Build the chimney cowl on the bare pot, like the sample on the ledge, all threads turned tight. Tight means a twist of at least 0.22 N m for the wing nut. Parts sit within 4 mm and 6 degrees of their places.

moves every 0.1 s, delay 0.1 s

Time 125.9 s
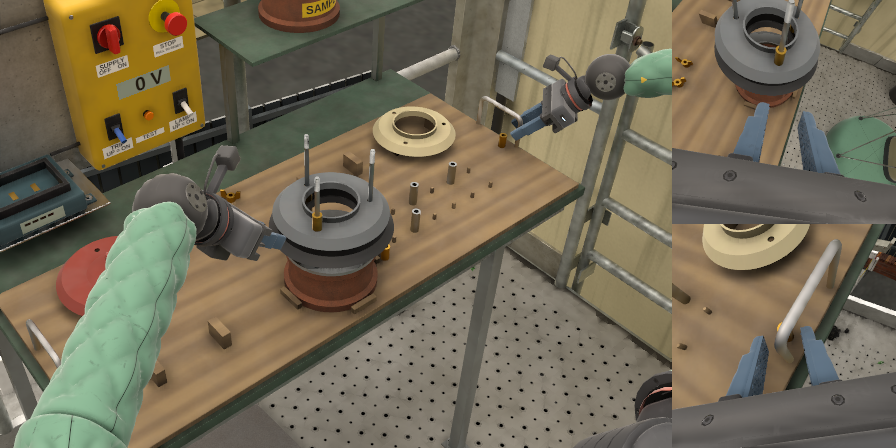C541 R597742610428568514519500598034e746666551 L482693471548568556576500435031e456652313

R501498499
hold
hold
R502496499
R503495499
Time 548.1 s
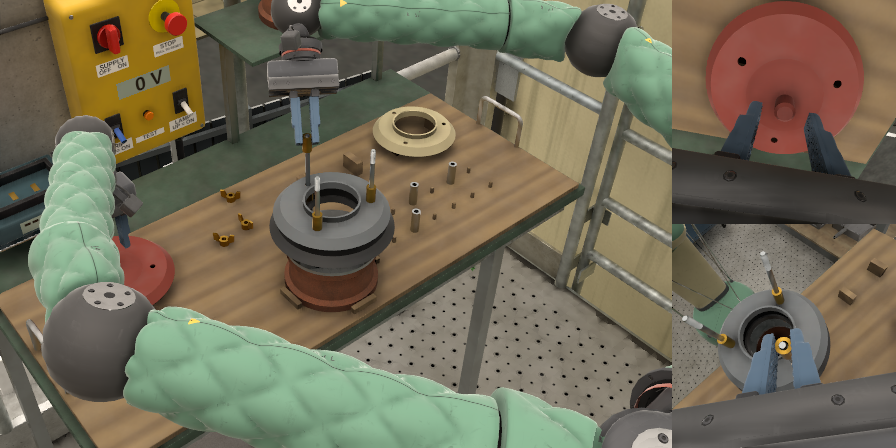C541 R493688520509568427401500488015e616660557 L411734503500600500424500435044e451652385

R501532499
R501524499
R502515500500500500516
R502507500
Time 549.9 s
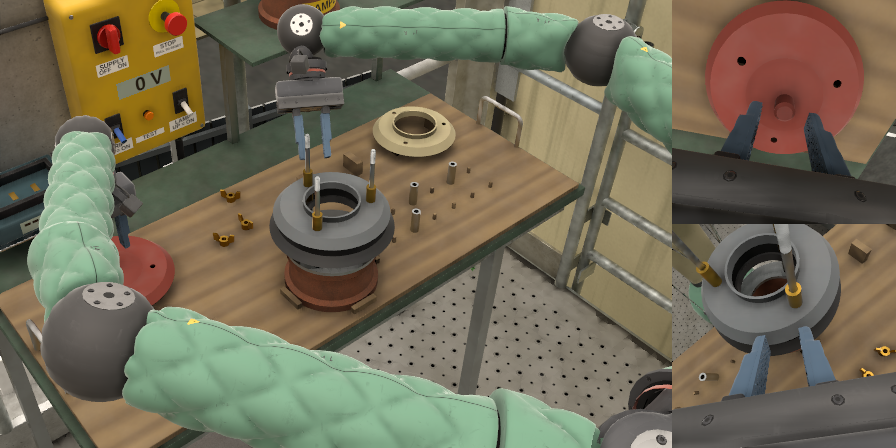C541 R497707537512574433402500482031e618664558 L411733504500600500424500435044e451651385

R529515546512491503540
R529516547512491503540
R529516545512491504540e513498504
R530516546512491504536
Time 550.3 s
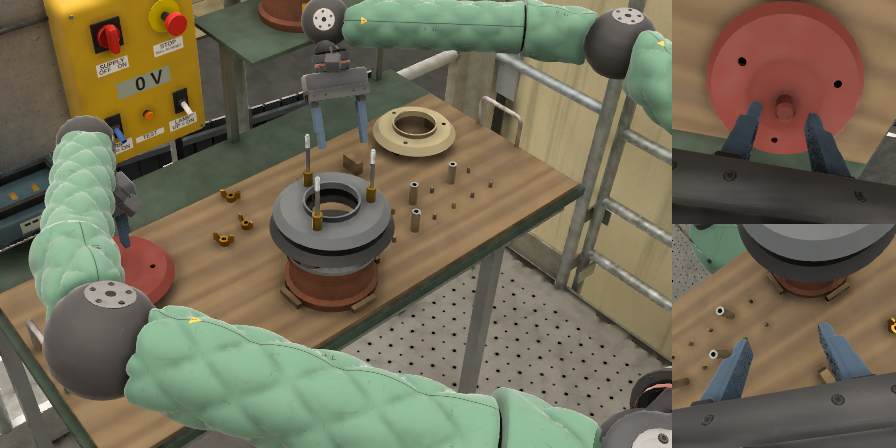C541 R508713554516584447404500471067e626663561 L411734503500600500424500435044e451651385

R531515547512492505500
R529515545512492505500
R529516545512491505500
R528516545511491505500
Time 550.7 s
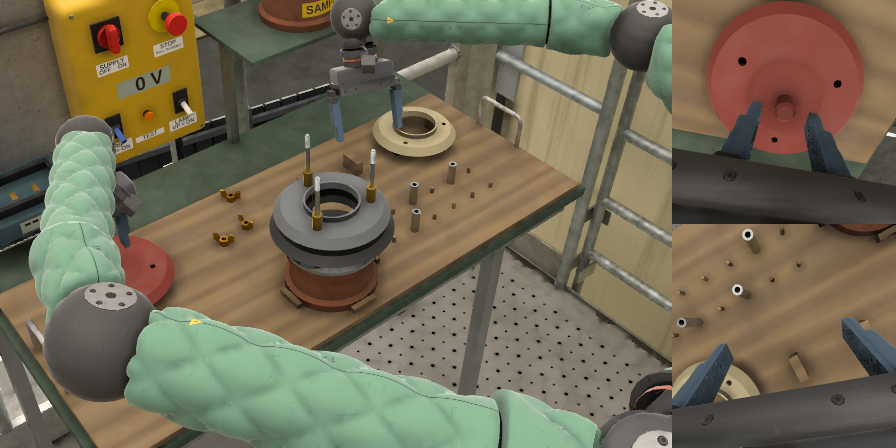C541 R522722577515593467409500457110e638662565 L411733503500600500424500435044e451652384

R529517545511492506500e519505505
R529517545511492507500
R529517546511491507500
R527517544510492507500
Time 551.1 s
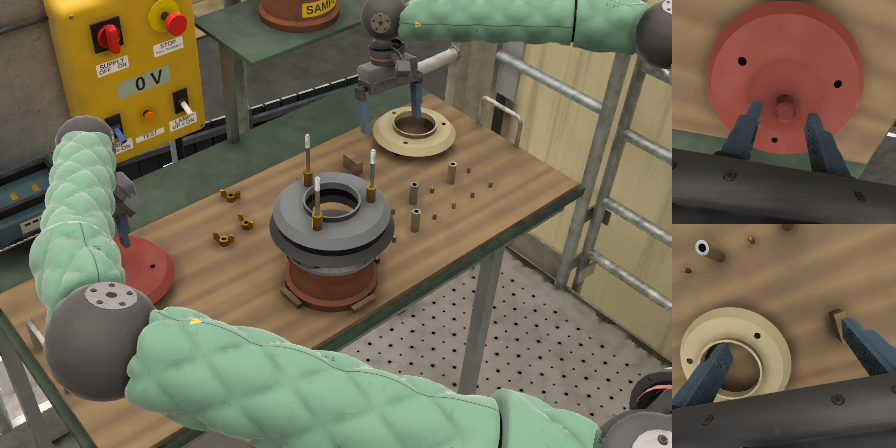C541 R533730596510598484416500446110e650662568 L411734503500600500424500435044e451652384

R524517540509493506500
R520516534507494505500
R513514521505496504500
R506509509503498502500
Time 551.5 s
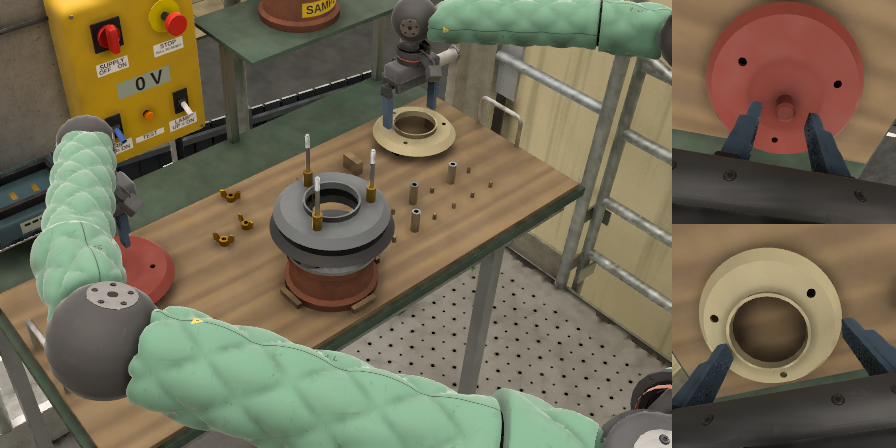C541 R543737614502600497422500437110e661666570 L411733503500600500424500435044e451652384

R502504502
hold
hold
hold
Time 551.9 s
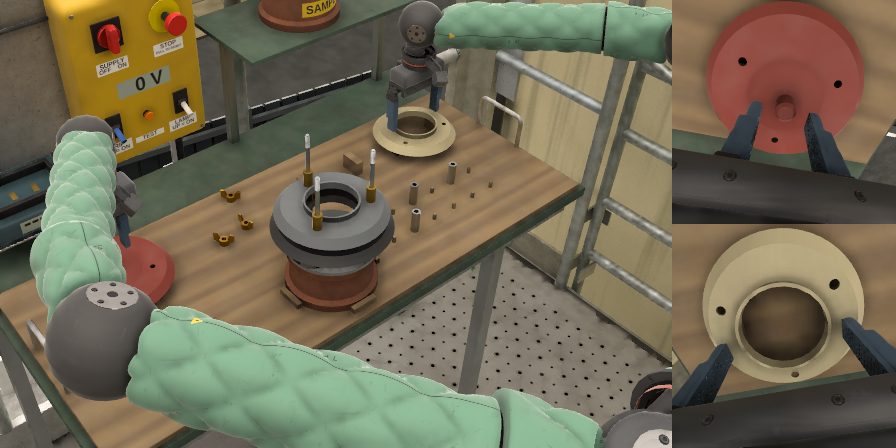C541 R545741616500600500424500436110e663668570 L411733504500600500424500435044e451652384

hold
hold
R500498499
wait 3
R501502498500500501500
R501506498
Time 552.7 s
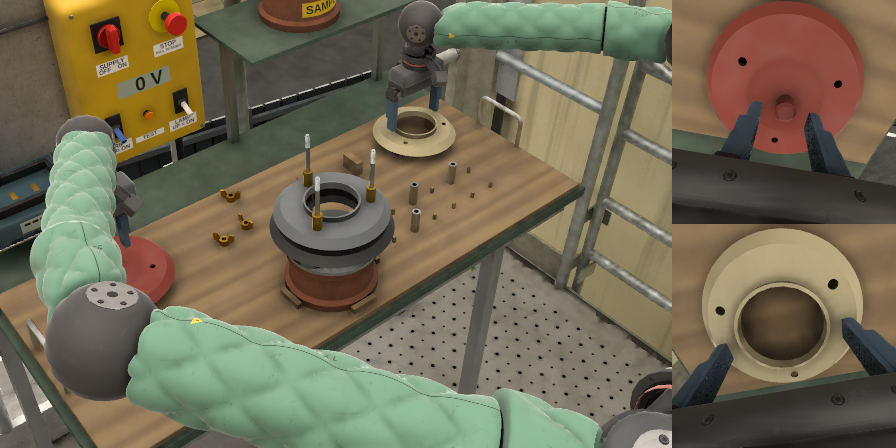C541 R544740616500600500423500436110e663667570 L411733504500600500424500435044e451652385

R502507499
R501505500
R501502499
R501500499
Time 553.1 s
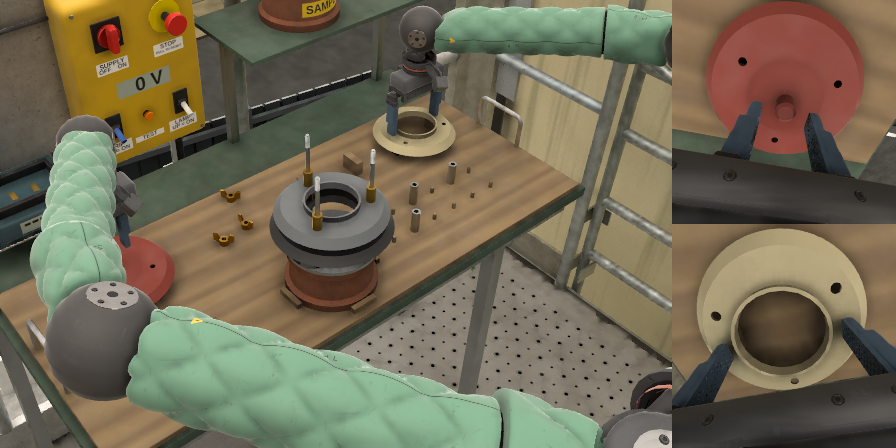C541 R545743616500600500423500436110e663669570 L411733504500600500424500435044e451652384

hold
R501498500500500500460
R501498499500500500460
R501498499500500500460
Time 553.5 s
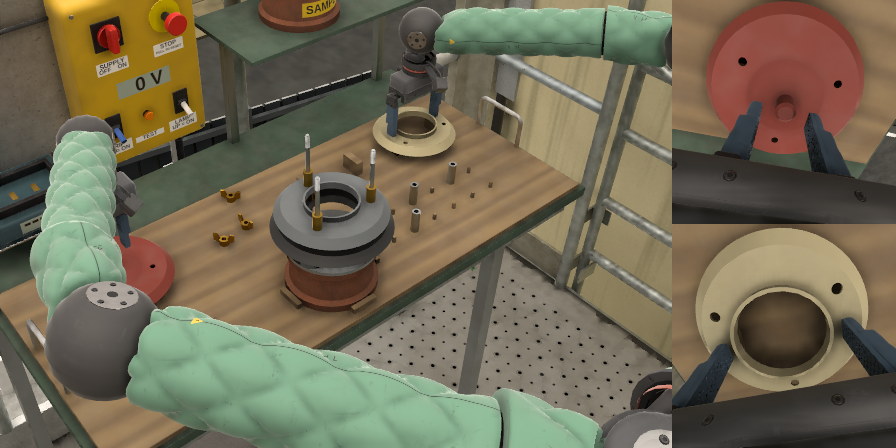C541 R545744616500600500423500436110e663669570 L411733504500600500424500435044e451652384

R501499499500500500460
R501499500500500500490e488503499
R501498500500500500490e488502499
R501498499500500500490
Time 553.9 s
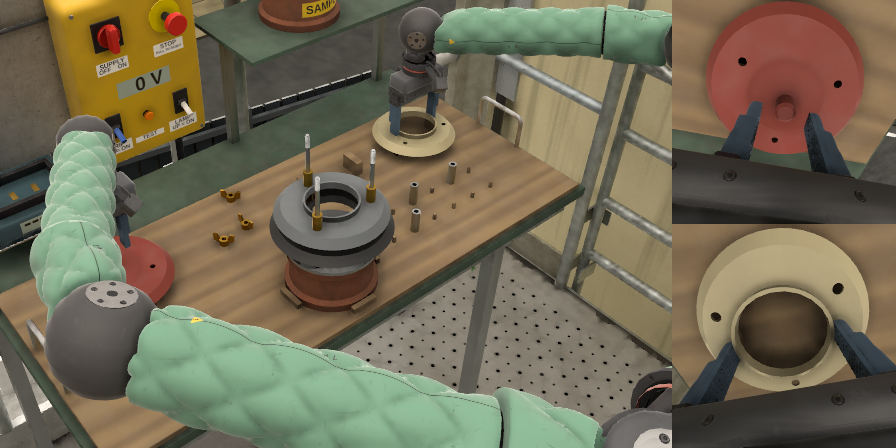C541 R545744616500600500423500436093e663669570 L411733504500600500424500435044e451652385

hold
hold
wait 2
R501485500
R500471498
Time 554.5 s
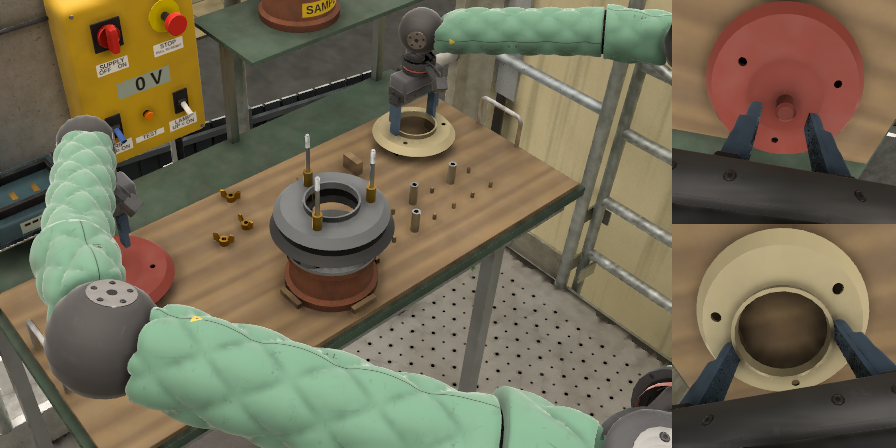C541 R545744616500600500423500436093e663668570 L411733504500600500424500435044e451651385

R497457490
R494452481
R490451473
R488454467e486482497
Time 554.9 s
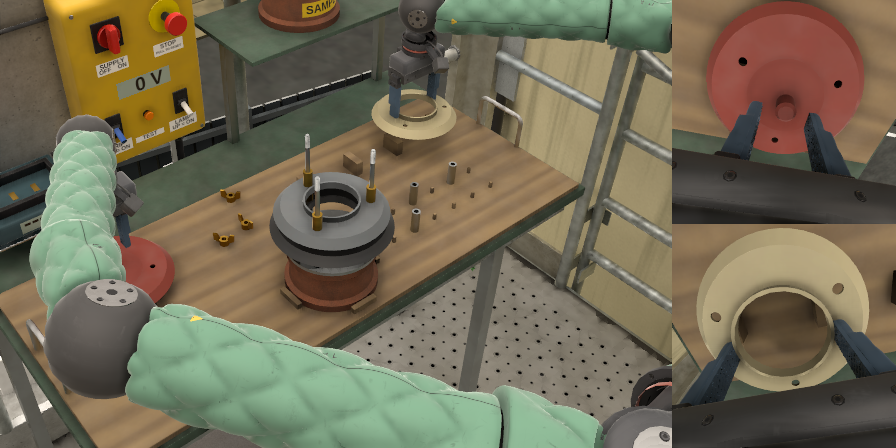C541 R543729612500600500423500436093e664662570 L411733504500600500424500435044e451651384

R486460463e486483496
R485461461e484485496
R484464459e482488496
R484466458e479488496
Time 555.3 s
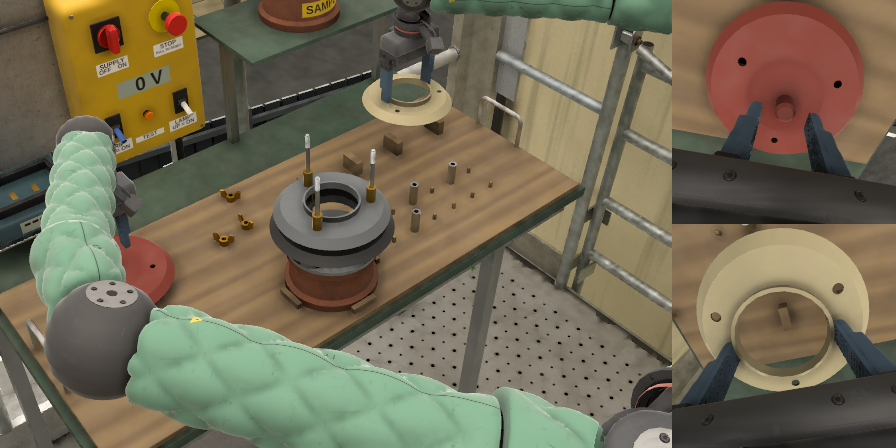C541 R538713599500600500423500436093e662653569 L411734503500600500424500435044e451651385

R484468458e479487495
R483468456e478487494
R483469455e476489494
R483471455e475491494
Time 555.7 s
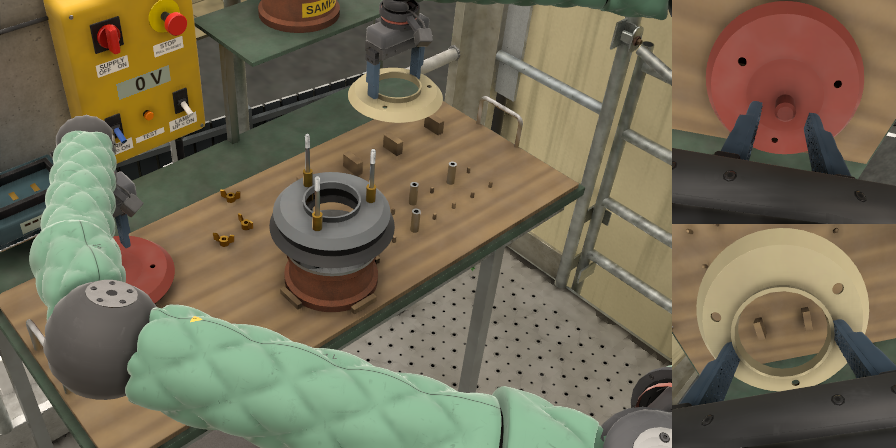C541 R530698579500600500423500436093e657645567 L411734503500600500424500435044e451651385

R483473454e474490493
R482475453e473490492
R482476453e472489491
R482477452e470489490
